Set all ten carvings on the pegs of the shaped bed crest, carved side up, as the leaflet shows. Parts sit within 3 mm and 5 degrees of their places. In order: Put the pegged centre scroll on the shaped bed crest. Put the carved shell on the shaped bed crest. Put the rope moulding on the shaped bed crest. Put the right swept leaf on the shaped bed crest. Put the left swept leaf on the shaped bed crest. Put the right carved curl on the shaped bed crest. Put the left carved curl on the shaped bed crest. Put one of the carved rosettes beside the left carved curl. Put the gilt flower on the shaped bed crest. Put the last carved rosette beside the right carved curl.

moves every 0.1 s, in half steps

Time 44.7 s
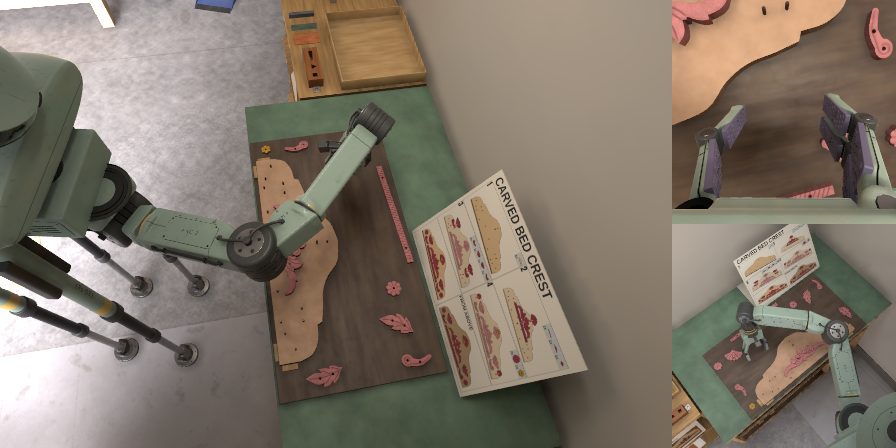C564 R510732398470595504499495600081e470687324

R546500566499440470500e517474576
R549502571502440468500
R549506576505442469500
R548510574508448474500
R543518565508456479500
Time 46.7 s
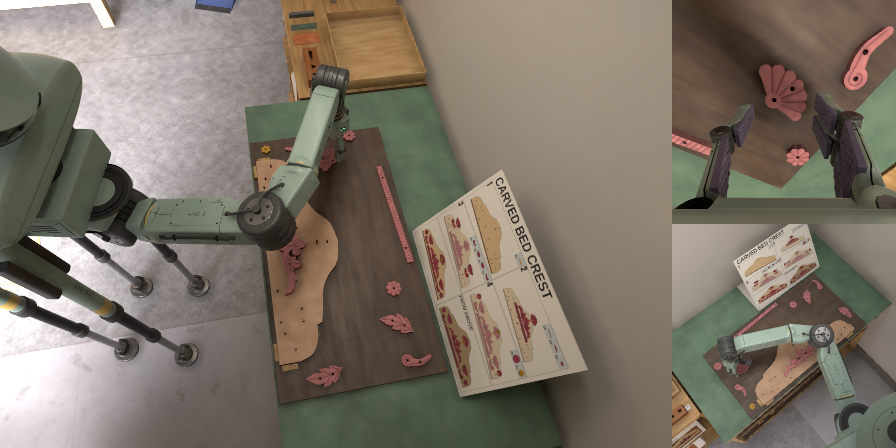C564 R506738423501600500435500576065e474685339

hold
R498500501
hold
R500502500
R500514500498500501500
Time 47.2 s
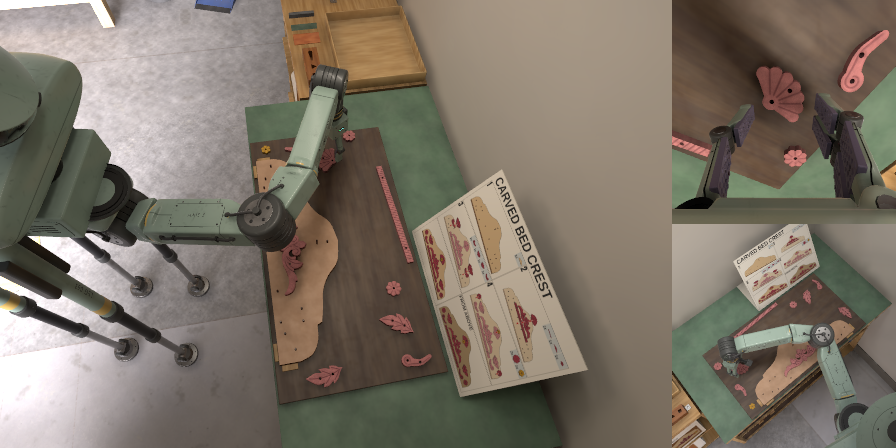C564 R506738423500600501434500575065e474686339

R501528502
R501532502
R500528500
R500520500
R500514500
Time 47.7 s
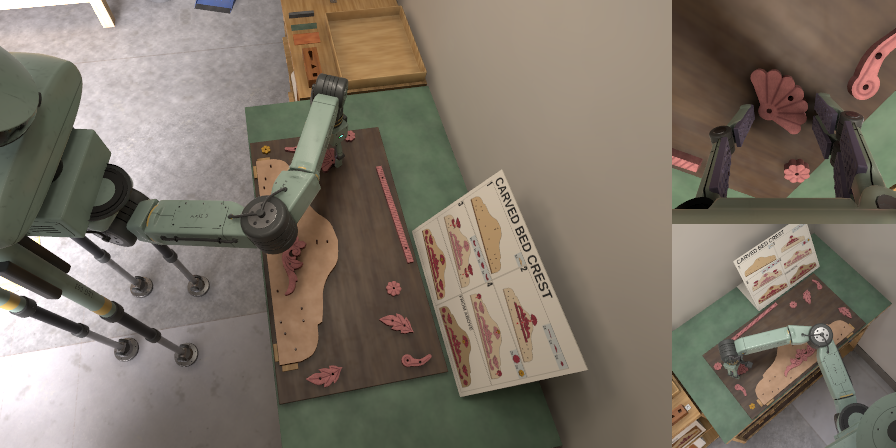C564 R506746424500600500434500575065e475689339

hold
hold
hold
R500500500500500500460
R500500500498500501460
R500500500498500501460
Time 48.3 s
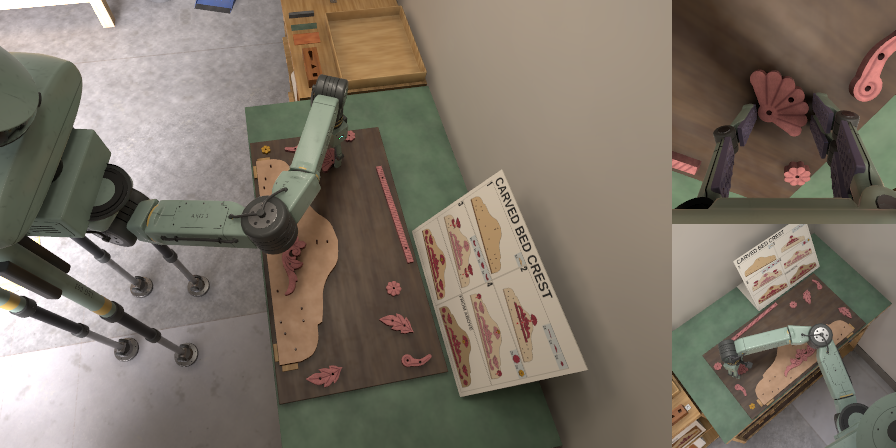C564 R506746424499600499434500575057e475689339

R500500500500500500460
R500500500502500499460
R500500500500500500490
R500500500500500500490
R501500502500500500490
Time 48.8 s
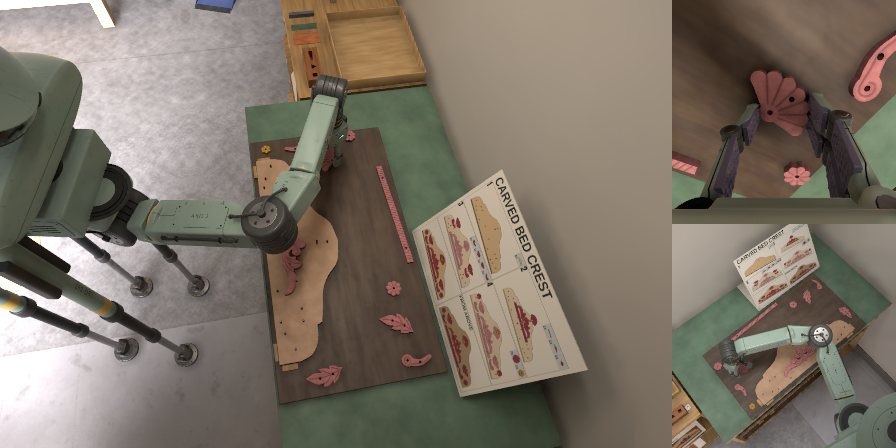C564 R506746424500600500434500575052e475689339

R500486500500502500500
R501458497500504500500
R500438484500518500500
R496438465500542500500
R495450445500564500500
